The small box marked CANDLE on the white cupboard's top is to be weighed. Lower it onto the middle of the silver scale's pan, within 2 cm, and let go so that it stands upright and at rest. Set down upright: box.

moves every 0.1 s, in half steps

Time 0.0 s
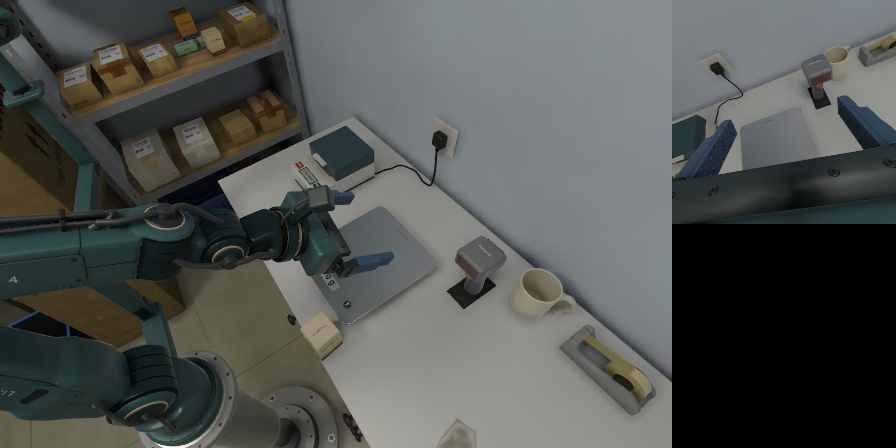C552 R502602326573554542543511410110

hold
R496508499501502504500
R491518498502506512500
R485530495505512522500
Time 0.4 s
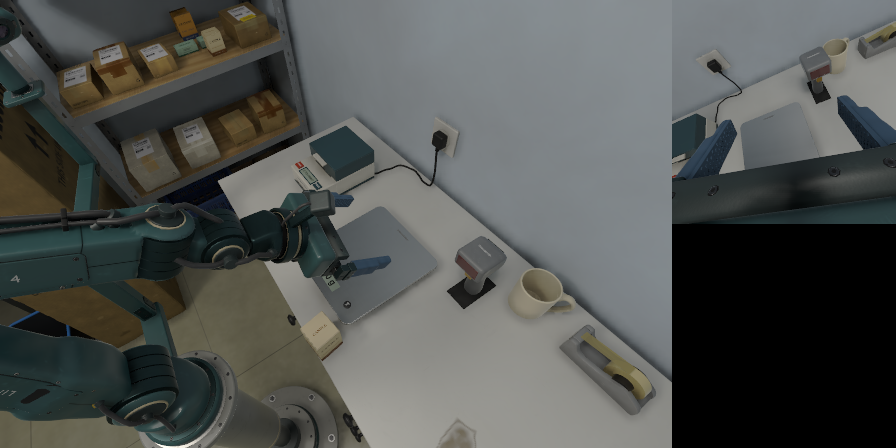C552 R501604326571558540540514409110

R478540492504516528500
R474546491504520530500
R472550494505522532500
R470550494502522530500
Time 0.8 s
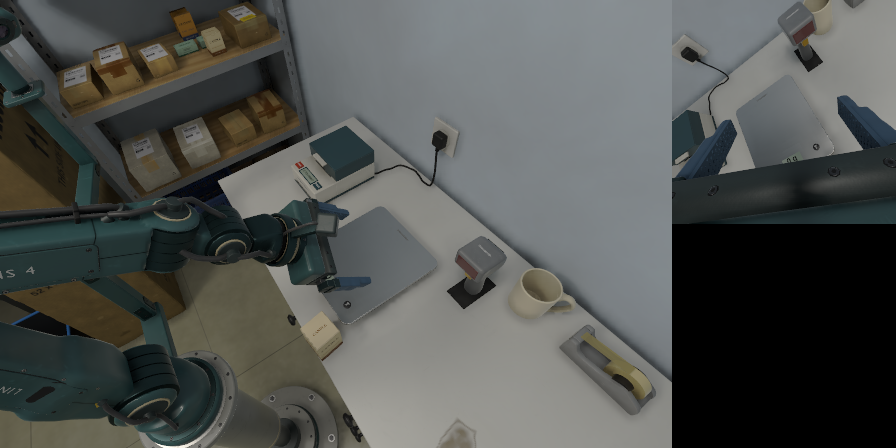C552 R495614325562572532521525405110

R468548493500524529500
R467548491500526527500
R470550492498528527500
R470550492495528524500
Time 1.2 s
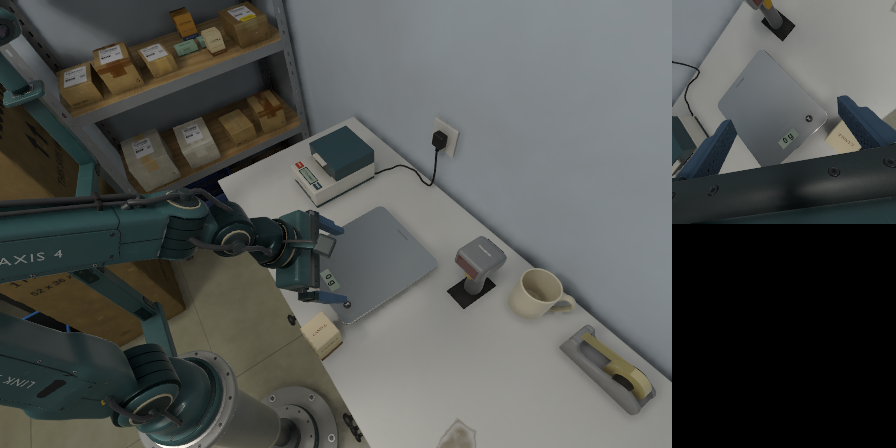C552 R489625323552583520497525403110

R467548491494530522500
R467550491494532520500
R469550490492532518500
R469552488489532515500
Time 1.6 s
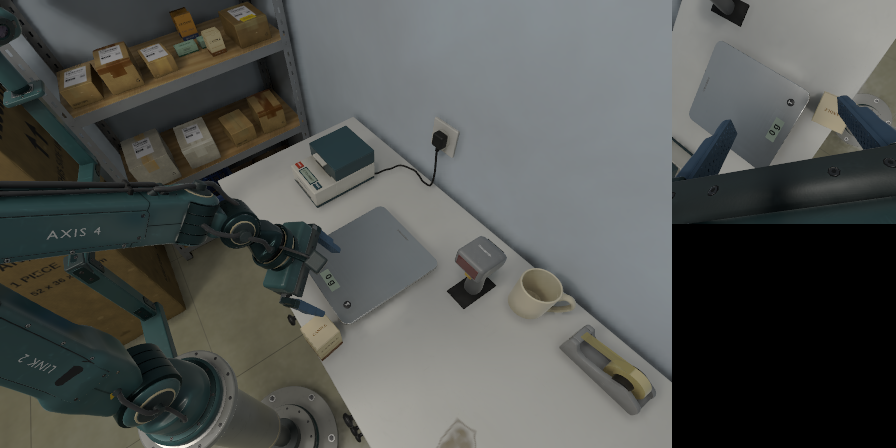C552 R482636321542590504471518406110

R469550488488534513500
R471552488488534509500
R473552487487534505500
R474552485486534503500
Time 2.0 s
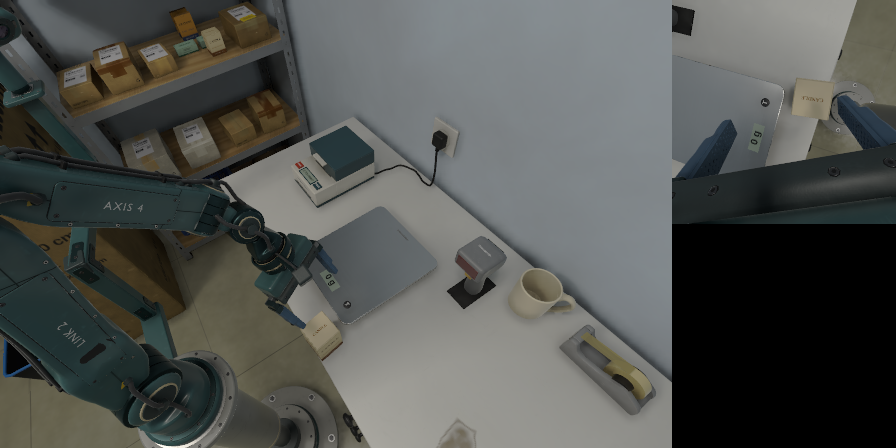C552 R475647318536592485447507415110

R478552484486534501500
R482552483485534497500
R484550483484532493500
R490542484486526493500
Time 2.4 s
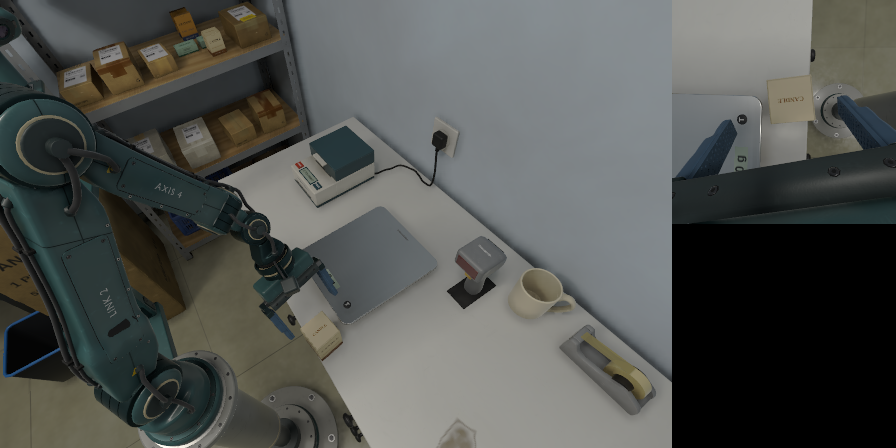C552 R472658314533588467429501430110

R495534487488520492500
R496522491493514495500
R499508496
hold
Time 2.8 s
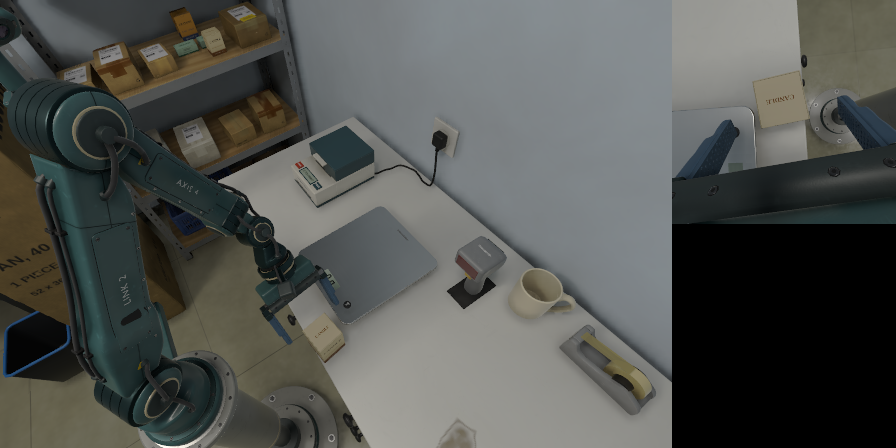C552 R471662312533586460423500436110

R500500500500500500500
hold
hold
R514502489
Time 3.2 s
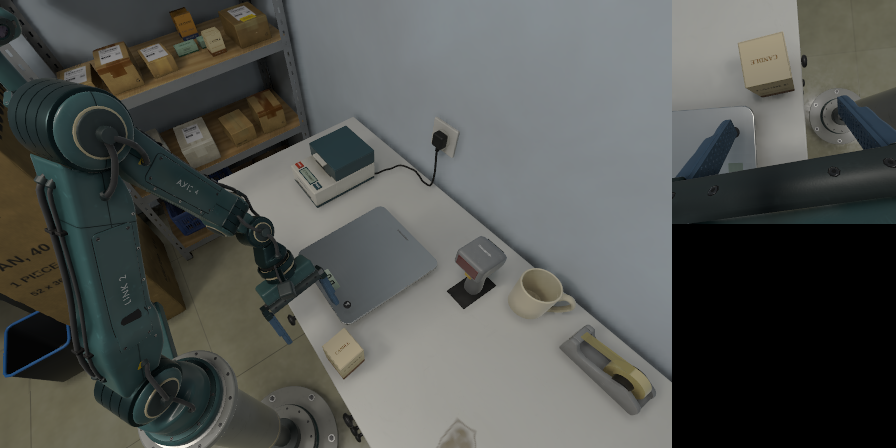C552 R472662312533586460423500436110

R532506477
R546516466500502500500
R552526458500504500500
R548544457
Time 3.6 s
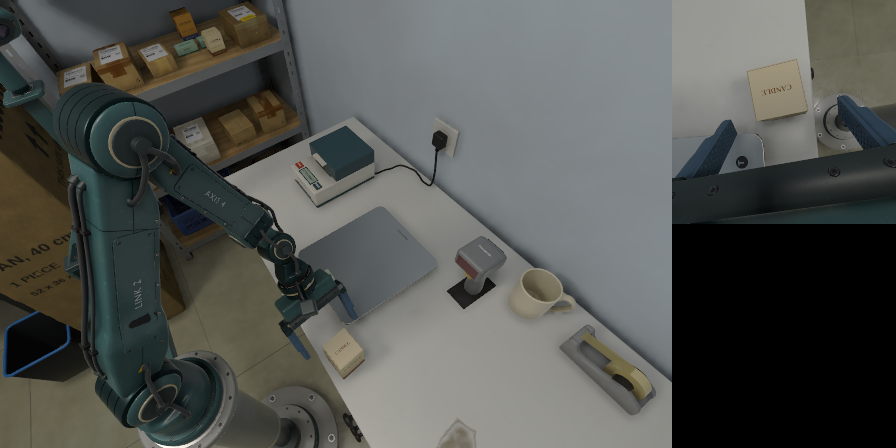C552 R482666304532586460422500438110

R537558462
R526558468
R519550475
R515538483
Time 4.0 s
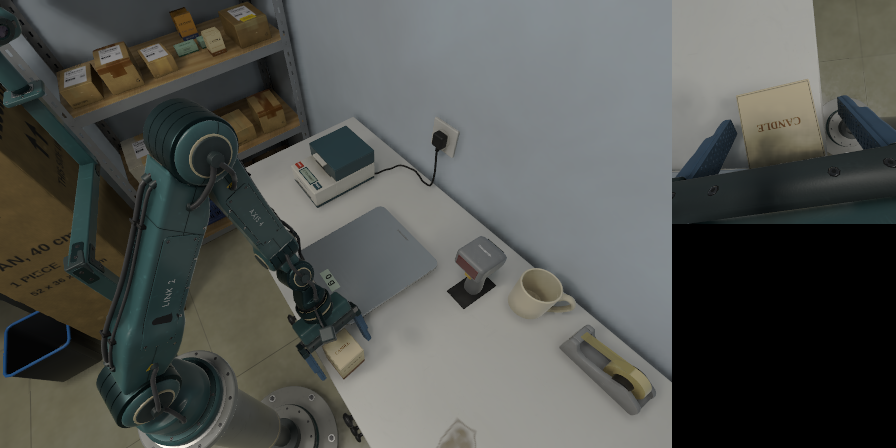C552 R487678298532586460422500438110

R512528487
R507514492
R502504498
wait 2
R500500500500500500460
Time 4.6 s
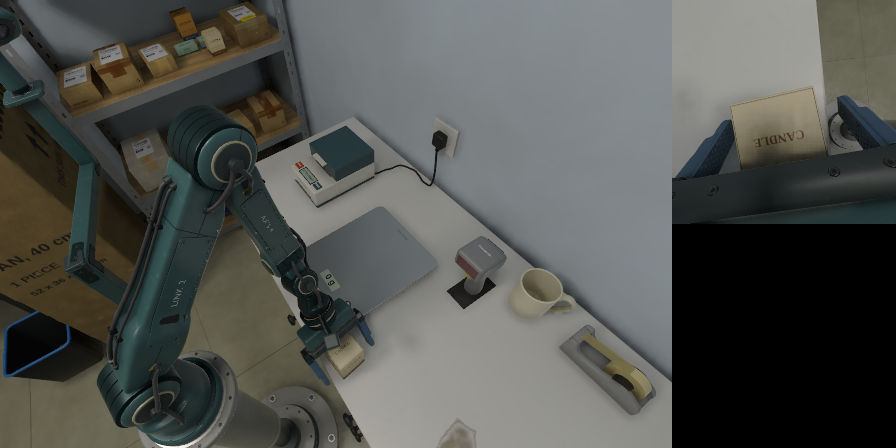C552 R488680297532586460422500438110

R500500500500500500460
R500500500500500500460
R500500500500500500460
R500500500500500500460
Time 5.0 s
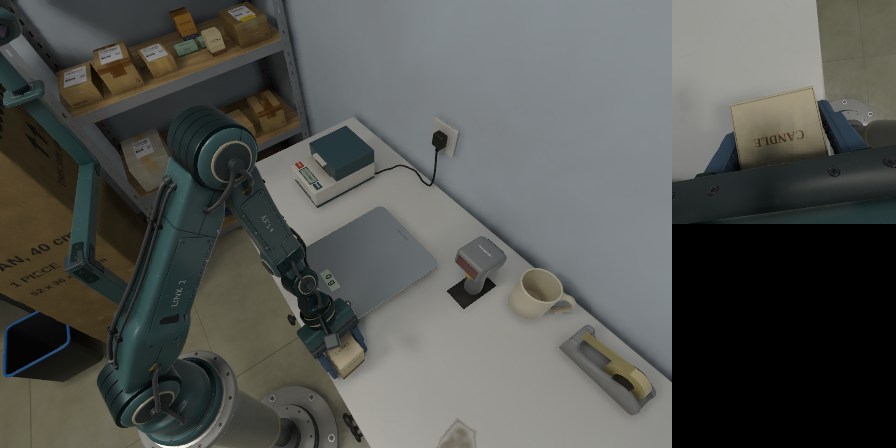C552 R488680297532586460422500438070

R500500500500500500460
R500500500500500500460
R500500500500500500460
R500500500500500500490
R500500500500500500490
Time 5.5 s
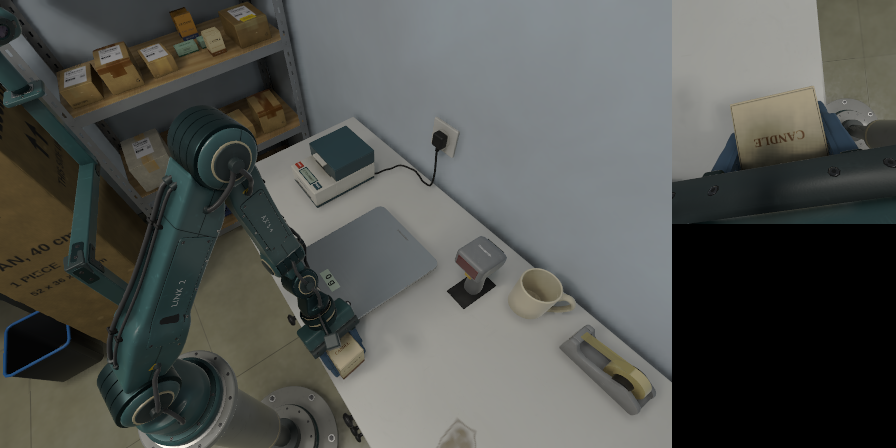C552 R488680297532586460422500438060

R500486500500500500490
R500462502
R502442508
R503434516
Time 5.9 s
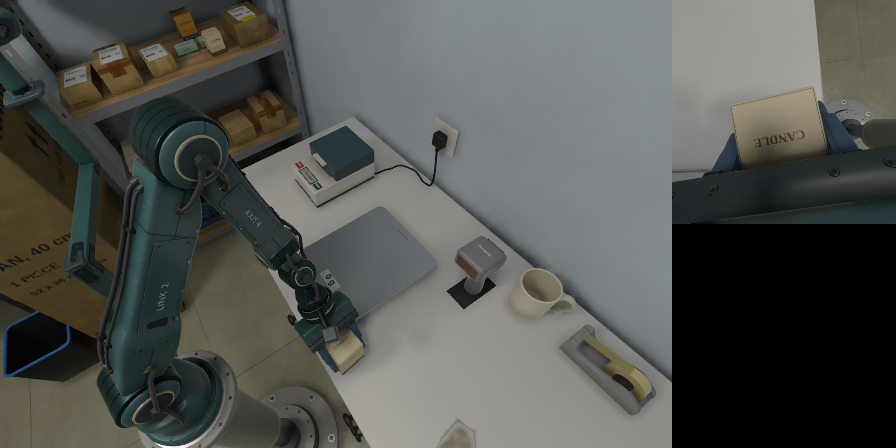C552 R488672298532586460422500438060

R506446517
R504472509
hold
hold
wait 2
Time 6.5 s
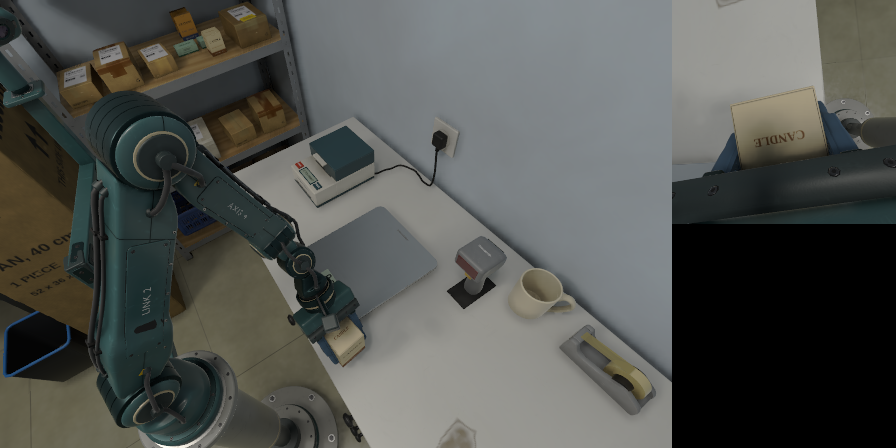C552 R489667300532586460422500438060

R506494517500490500500
R512488536500480500500
R518486554500472500500
R522486563500466500500
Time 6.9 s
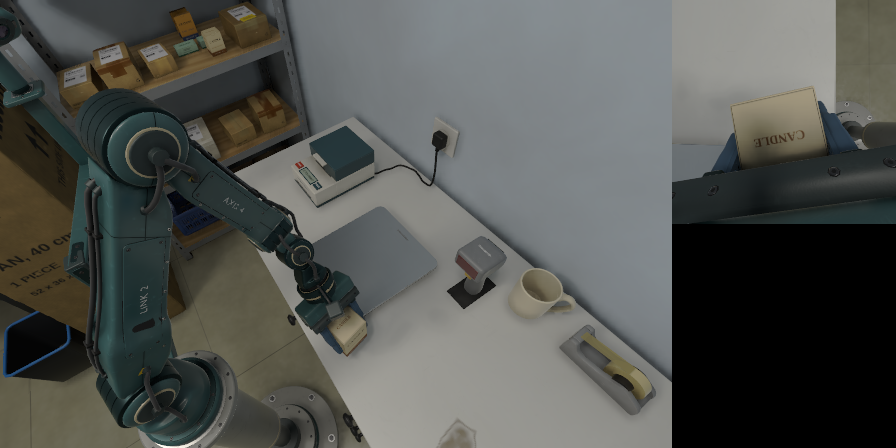C552 R491665306537586464430500428060

R525486570500462500500
R525488570502462500500
R523490571502462500500
R523492571500462500500
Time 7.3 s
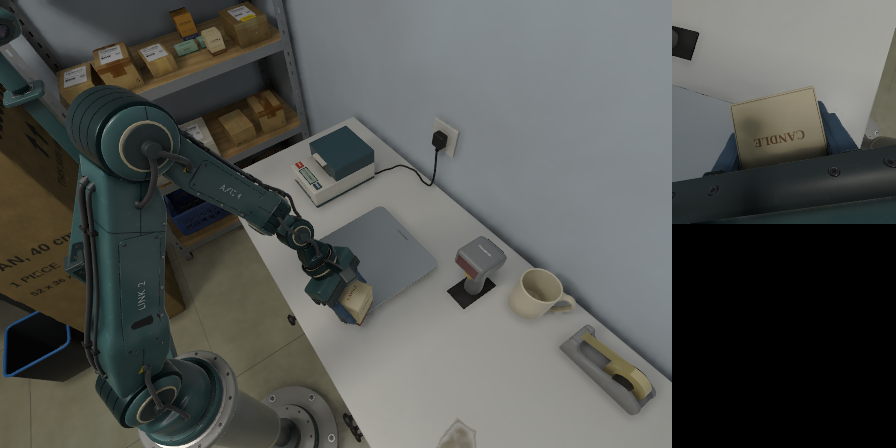C552 R496662321545586476453500412060

R523494571500462500500
R521496571500462500500
R522498573500462500500
R522498573502464500500
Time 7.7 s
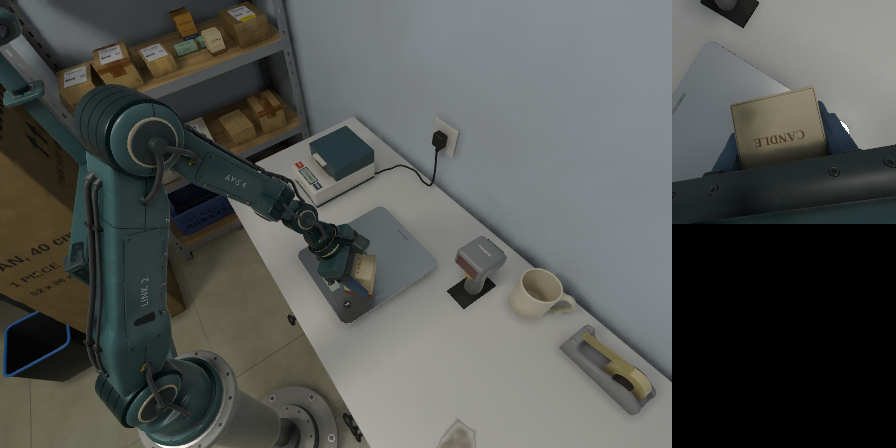C552 R501662337550586489480499402060

R521500571502464500500
R521502571500462500500
R521506569500462500500
R520510565502466500500
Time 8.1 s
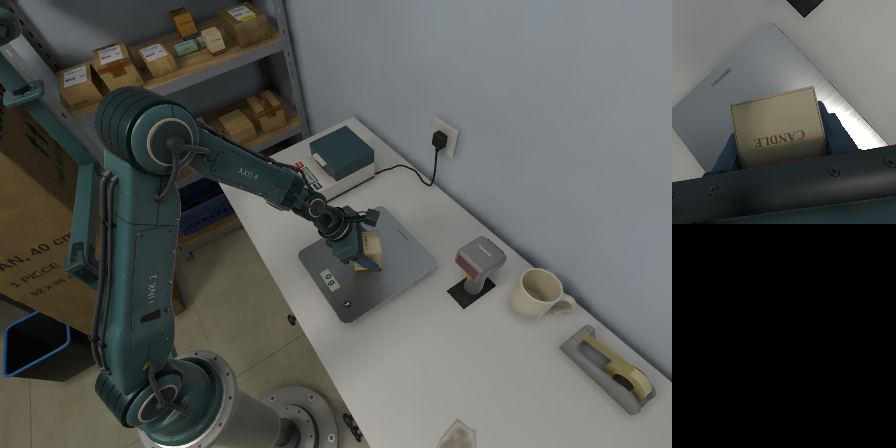C552 R506662352551586503507500400060

R516522554502472500500
R511528543500478500500
R505534525500488500500
R502534510
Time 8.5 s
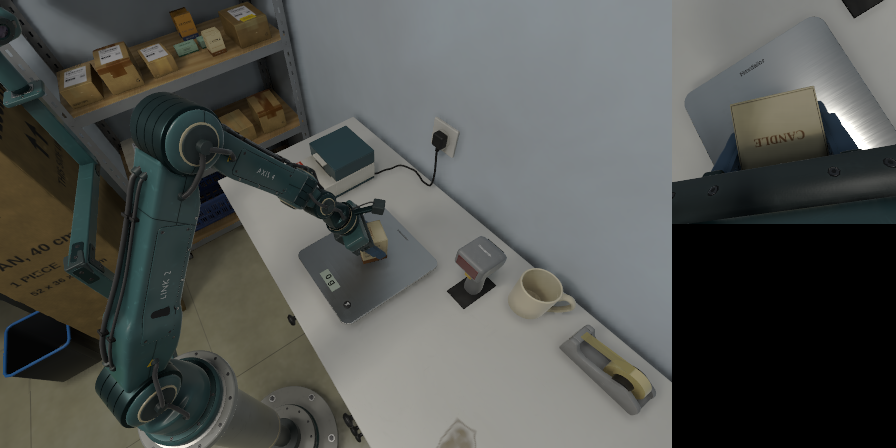C552 R508668361550586512523500403060

R500530502
R500524500
hold
R498504500
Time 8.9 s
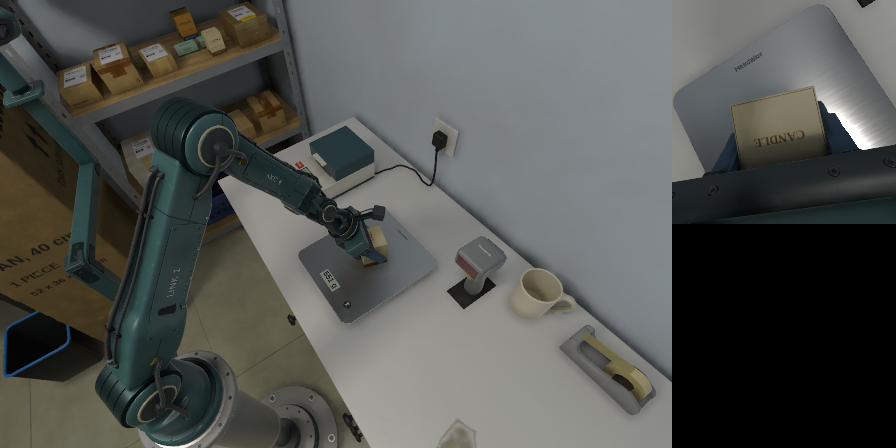C552 R508673362550586512523500403060

hold
hold
R498506500500500500530
hold
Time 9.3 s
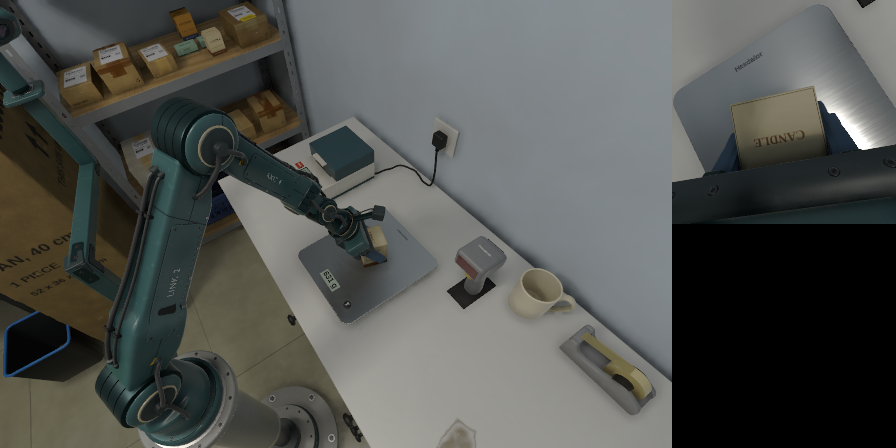C552 R508673362550586512523500403060

hold
hold
hold
hold
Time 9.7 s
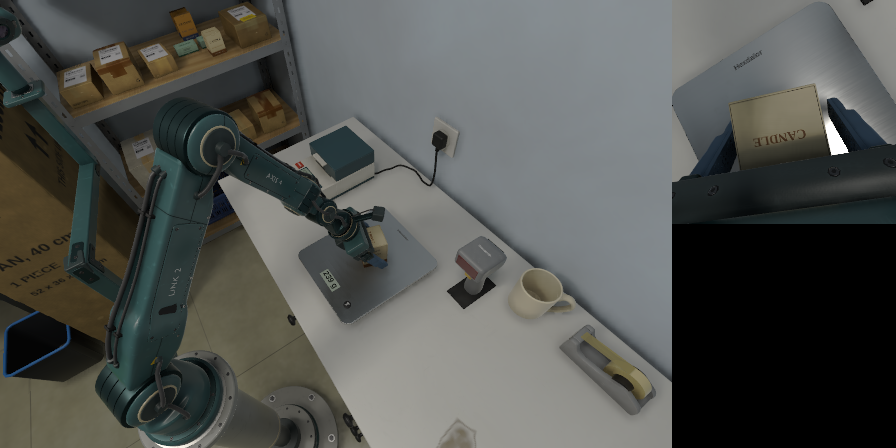C552 R508674362550586512523500403090

R493488497500500500520
R483466496
R472444494
R467430491
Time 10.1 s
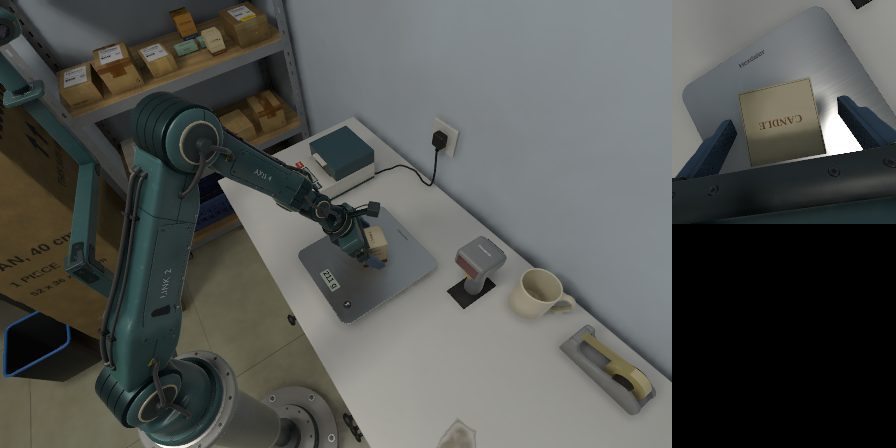C552 R505667361550586512523500403110

R465422491
R468420493
R472424496
R478436494
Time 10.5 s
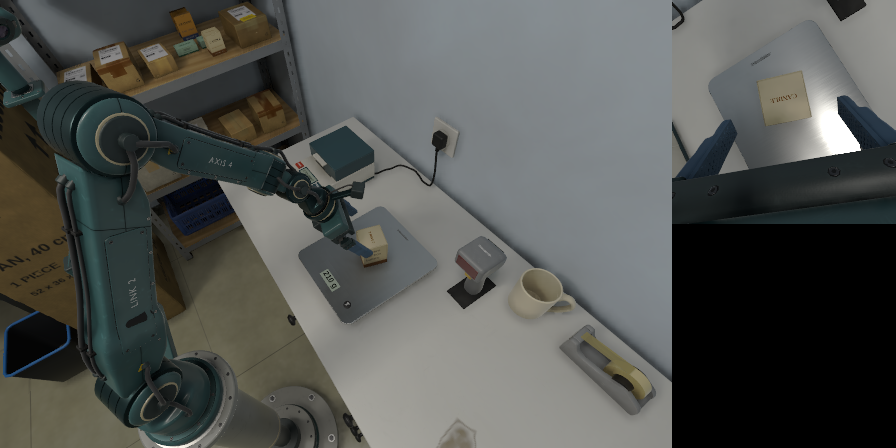C552 R498650359550586512523500403110

R487456497
R496480499
R500496500
hold
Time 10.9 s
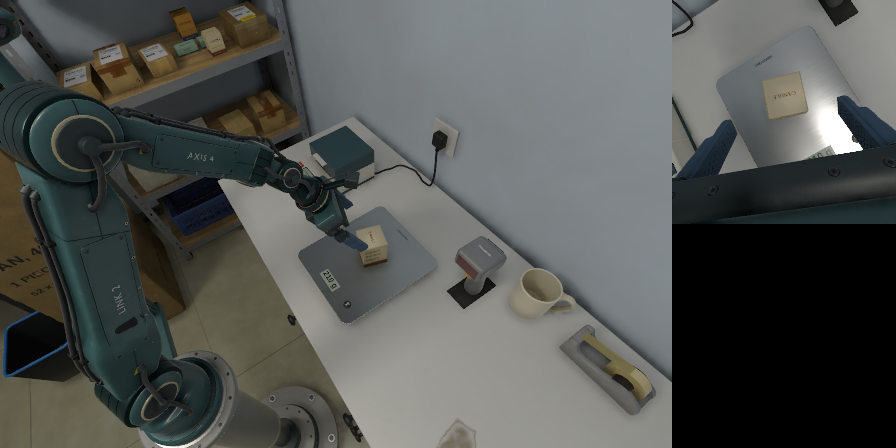C552 R496645359550586512523500403110

hold
hold
hold
hold
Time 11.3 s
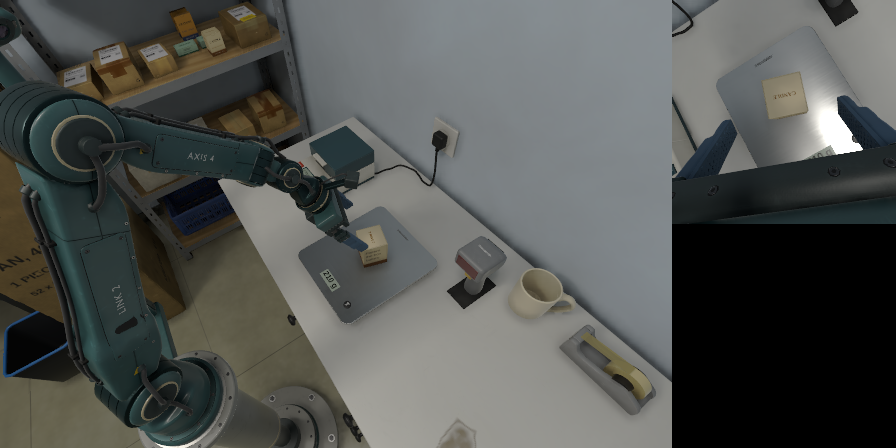C552 R496645359550586512523500403110

hold
hold
hold
hold
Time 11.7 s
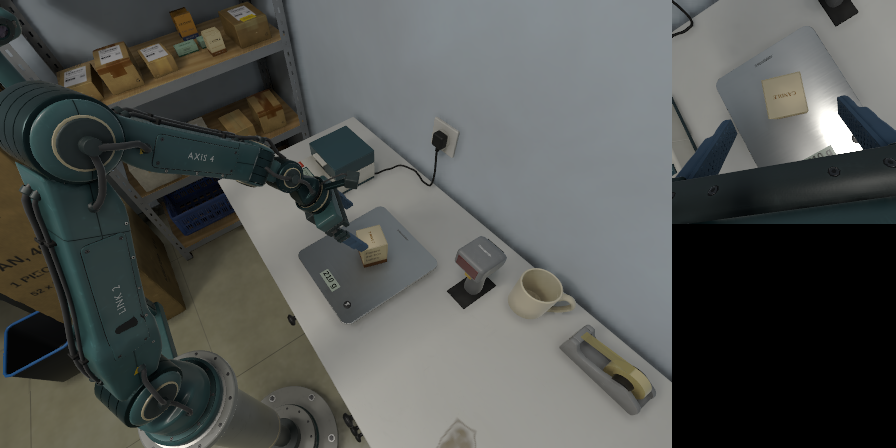C552 R496645359550586512523500403110

done
